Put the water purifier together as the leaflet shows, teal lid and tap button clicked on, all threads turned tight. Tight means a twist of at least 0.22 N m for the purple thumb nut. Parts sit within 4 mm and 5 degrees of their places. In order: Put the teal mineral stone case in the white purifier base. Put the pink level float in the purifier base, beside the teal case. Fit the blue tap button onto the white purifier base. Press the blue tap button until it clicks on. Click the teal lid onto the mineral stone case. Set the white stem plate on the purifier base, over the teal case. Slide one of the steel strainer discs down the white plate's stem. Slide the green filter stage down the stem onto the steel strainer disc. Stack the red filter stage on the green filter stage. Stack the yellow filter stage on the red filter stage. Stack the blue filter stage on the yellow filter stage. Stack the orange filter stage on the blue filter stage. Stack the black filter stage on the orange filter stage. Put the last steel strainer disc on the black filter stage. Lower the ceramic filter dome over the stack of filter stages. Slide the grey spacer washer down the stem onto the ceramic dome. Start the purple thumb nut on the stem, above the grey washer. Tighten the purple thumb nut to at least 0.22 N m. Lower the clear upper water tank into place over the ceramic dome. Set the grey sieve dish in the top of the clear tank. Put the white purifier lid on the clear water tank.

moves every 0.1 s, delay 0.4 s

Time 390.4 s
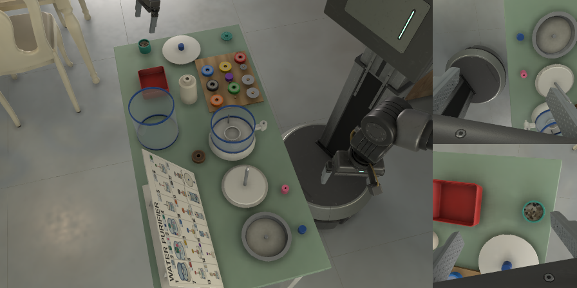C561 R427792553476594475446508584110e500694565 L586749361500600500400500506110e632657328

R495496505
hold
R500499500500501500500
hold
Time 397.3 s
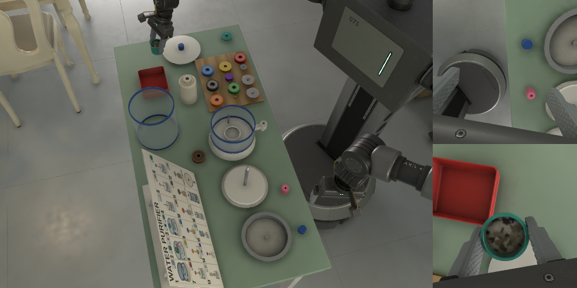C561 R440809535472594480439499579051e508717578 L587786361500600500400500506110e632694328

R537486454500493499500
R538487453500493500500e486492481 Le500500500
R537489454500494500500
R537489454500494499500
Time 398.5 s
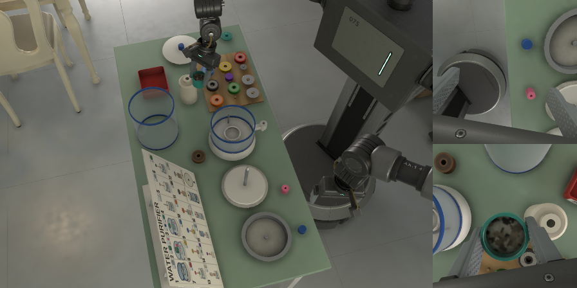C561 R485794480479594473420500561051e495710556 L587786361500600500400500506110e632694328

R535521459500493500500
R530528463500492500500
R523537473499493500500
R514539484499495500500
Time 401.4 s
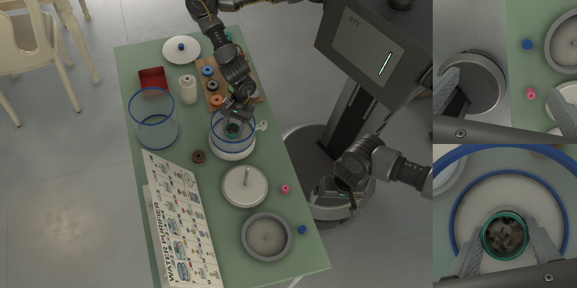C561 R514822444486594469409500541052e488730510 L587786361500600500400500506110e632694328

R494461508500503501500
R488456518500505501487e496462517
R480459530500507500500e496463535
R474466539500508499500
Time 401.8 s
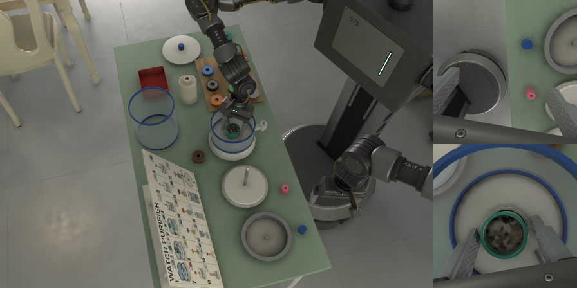C561 R514821444486594469409500541064e488729510 L587786361500600500400500506110e632694328

R470471544500508499500
R468475545500507500500
R468478545500507500500
R468480546500508500500
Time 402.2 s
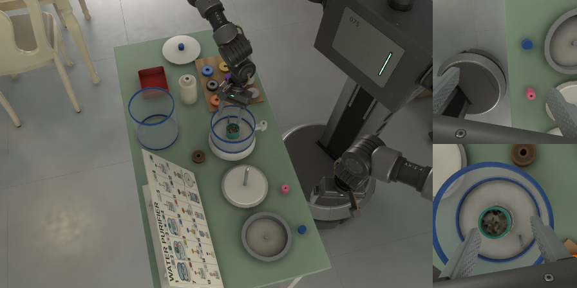C561 R511806449484594469411500546063e487715517 L587786361500600500400500506110e632694328

R468482547501508500500e520493556
R469484547501508500500
R471487544500507500500
R473490540500507500500
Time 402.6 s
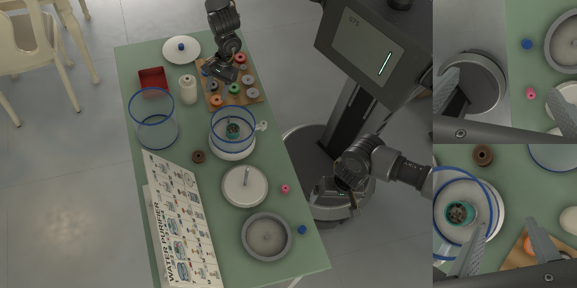C561 R497794469481594471417501556051e490709543 L587786361500600500400500506110e632694328

R478495532500507500500
R483499524501507500500
R491501512
hold
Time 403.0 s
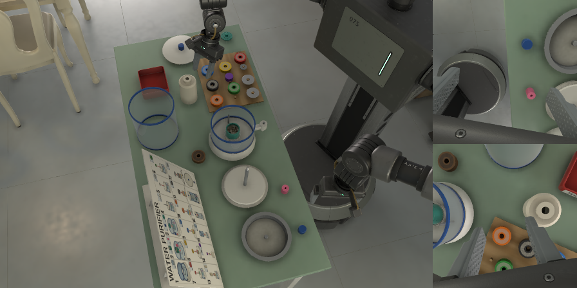C561 R485787488479594473424501565051e499708565 L587786361500600500400500506110e632694328

R500500500
hold
hold
B500500496
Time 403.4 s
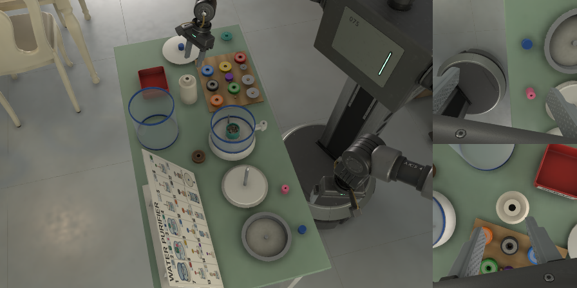C561 R478786498477594476430501571051e504710573 L587786361500600500400500506110e632694328

B500500485
B500500469
R500500502 L499500501 B500500453
L498499502 B500500441
R500500503 B500500434
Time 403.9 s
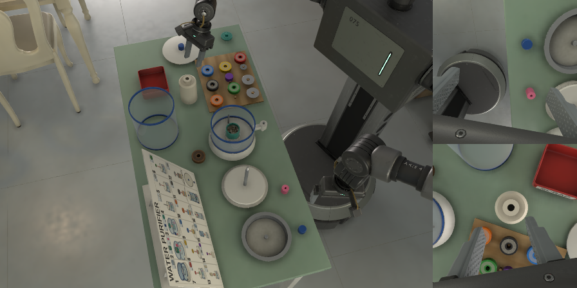C561 R478786499476594476430501571051e505710574 L586786361500600500400500506110e631694328

B500500431
B500500433
B500500438
B500500447
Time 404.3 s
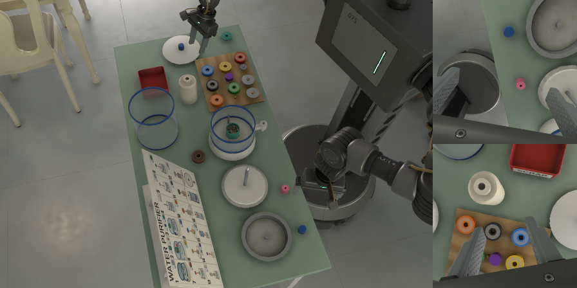C561 R482786518474594479439501579051e518710590 L572786368500600500402500519110e612694330

B500500461
R500500499 B500500476
R499500498
R499499497 L501501498
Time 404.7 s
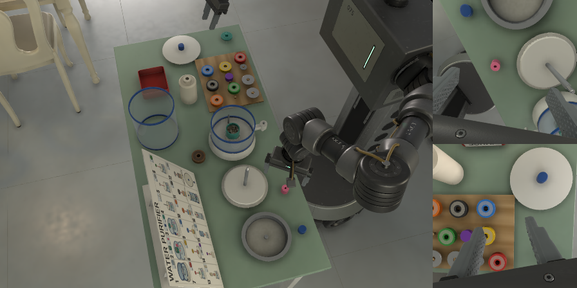C561 R493786549470594485457501590051e543710611 L551786384500600500408500538110e583694338

hold
L501500499
hold
hold
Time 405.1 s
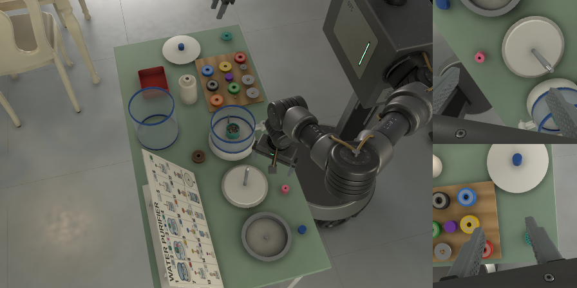C561 R499786561469594487464501593051e554710618 L543786391500600500411500546110e571694343

hold
hold
L500500500500477500500e500495501
L500500500500455500500e500491503
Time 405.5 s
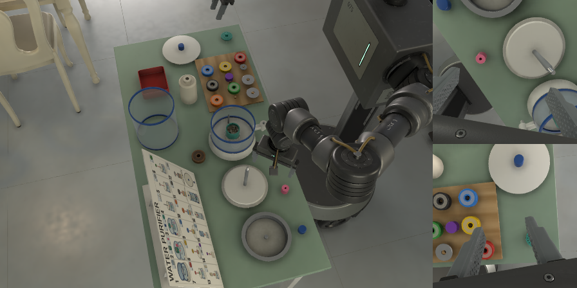C561 R499786560469594487464501593051e553710618 L544786390500600500411500545110e572694342

L500499500500443500500
L500500500500442500500
L500500500500442500500e500501499
L500500500500442500500
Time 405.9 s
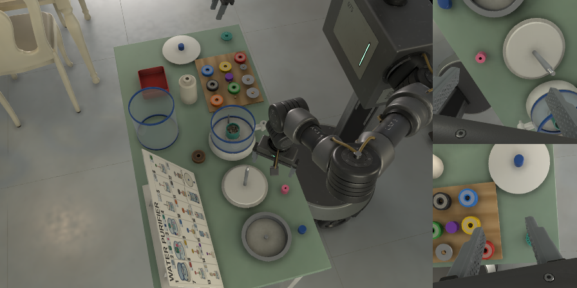C561 R499786559469594487464501593051e553710618 L544786390500600500407500536110e572694342

L501500500500442500500
L501500500500442500500
L500500500499442500500e499502500
L500500500499442500500
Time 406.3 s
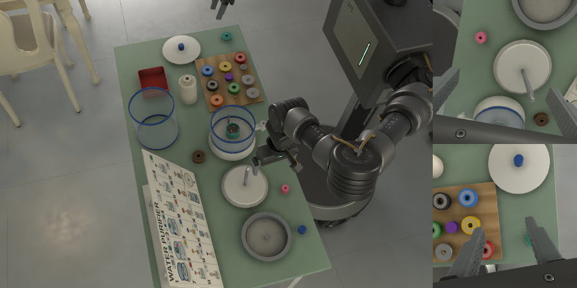C561 R499786560469594487464501593051e553710618 L544786390500600500410500457110e572693343

L500500500500443500500e500500500
L500500500500442501500
L500500500500442500500e500494502
L501502500500445500460e499492504
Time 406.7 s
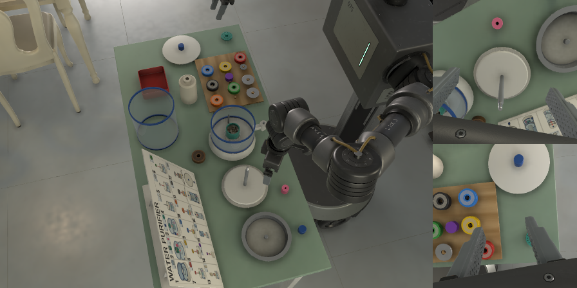C561 R499786560469594487464501593051e553710618 L544786390500600500470500405110e572694342

L504509500500460500460
L510520501500477500460
L517536501500484500460
L521547501500483500460
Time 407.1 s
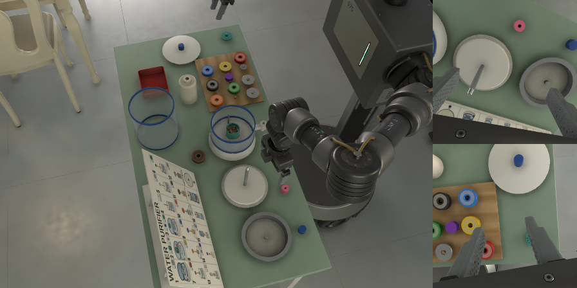C561 R499786560469594487464501593051e553710618 L544786391500600500548500412110e572694342

L524554502500482500472e494540499
L524553502500482500500
L523550503500483500500
L519544502500485501500
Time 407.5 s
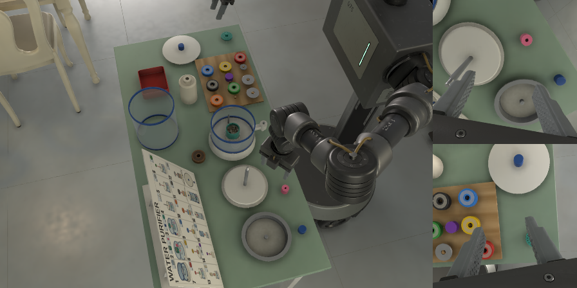C561 R499786560469594487464501593051e553710618 L547794391500600500581500441066e571698342

L513533501500488501500
L509524500500490500500
L505512500500494500500
hold
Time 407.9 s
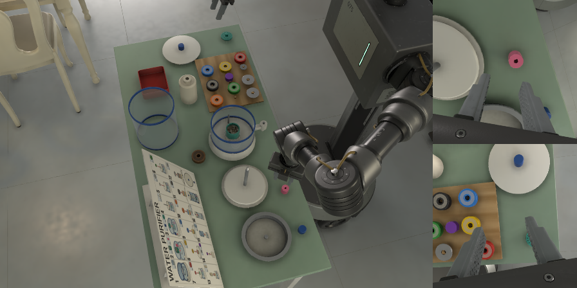C561 R499786560469594487464501593051e553710618 L557816392501600500593499463038e569715341

hold
hold
hold
L500508500
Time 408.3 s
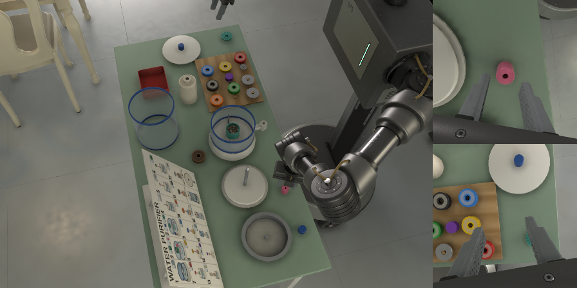C561 R499786559469594487464501593051e553710618 L561826392500600500597500477038e570724341

L500515500501500500500
L500520500e501514502
L500519500e499511503
L500515501e499510503
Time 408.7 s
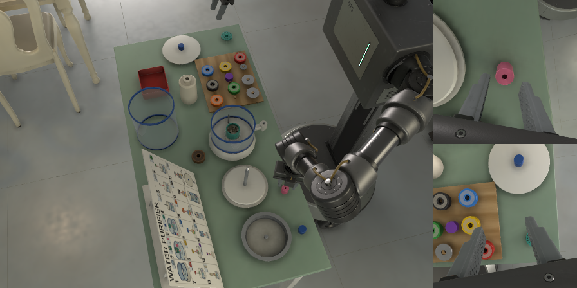C561 R499786560469594487464501593051e553710618 L561826392500600500597500477038e570724341

L500510501
L500505500
hold
hold
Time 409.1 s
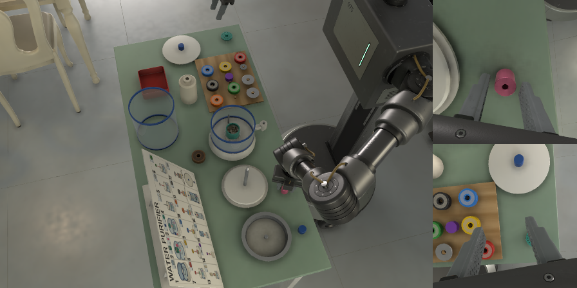C561 R499786559469594487464501593051e553710618 L561834392500600501597500477038e571729342

L500500500500500500475
hold
hold
hold
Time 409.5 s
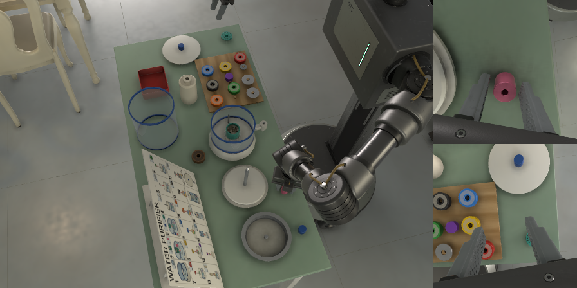C561 R499786560469594487464501593051e553710618 L561836392500600501597500477038e571731342

L500498500
L500490500
L499479501500499500500
L496466505500497500500
